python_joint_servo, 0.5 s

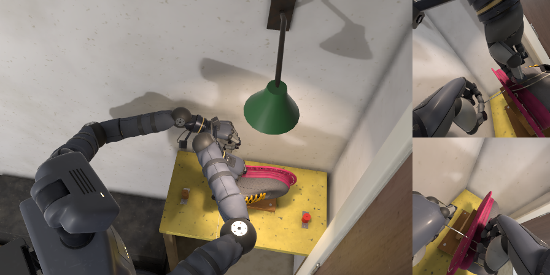R joints 87 -8 -95 72 59 -97 123, 552 112 213, -1 14 -99, 75 -66 -10, 6, tips 18 32 106, 18 62 108, 6 44 74, -10 40 66, -21 39 60. L joints 29 44 -28 97 79 -36 -26, 617 187 209, 38 -39 -84, -65 53 -55, 0, tips 18 -39 106, 20 -51 108, 7 -43 69, -10 -41 61, -21 -40 56. Torso joints 765. Base. Camera 119 -448 1487, 28 47 -83, 87 -50 1
right.servo_j([1.512, -0.138, -1.658, 1.256, 1.031, -1.692, 2.147])
right.gripper.move(0.006)
right.move_thumb(0.018, 0.032, 0.106)
right.move_index(0.018, 0.062, 0.108)
right.move_middle(0.006, 0.044, 0.074)
right.move_ring(-0.010, 0.040, 0.066)
right.move_little(-0.021, 0.039, 0.060)
left.servo_j([0.499, 0.770, -0.487, 1.698, 1.378, -0.631, -0.446])
left.gripper.move(0.000)
left.move_thumb(0.018, -0.039, 0.106)
left.move_index(0.020, -0.051, 0.108)
left.move_middle(0.007, -0.043, 0.069)
left.move_ring(-0.010, -0.041, 0.061)
left.move_little(-0.021, -0.040, 0.056)
torso.move(0.765)
base.move(0.000, 0.000, 0.000)

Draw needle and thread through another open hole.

right.servo_j([1.505, -0.114, -1.665, 1.258, 1.017, -1.661, 2.111])
right.move_index(0.017, 0.062, 0.108)
right.move_middle(0.006, 0.043, 0.073)
left.servo_j([0.547, 0.736, -0.499, 1.634, 1.393, -0.648, -0.481])
left.gripper.move(0.001)
left.move_thumb(0.019, -0.047, 0.102)
left.move_index(0.021, -0.042, 0.102)
left.move_middle(0.007, -0.045, 0.066)
left.move_ring(-0.010, -0.042, 0.059)
left.move_little(-0.022, -0.041, 0.053)
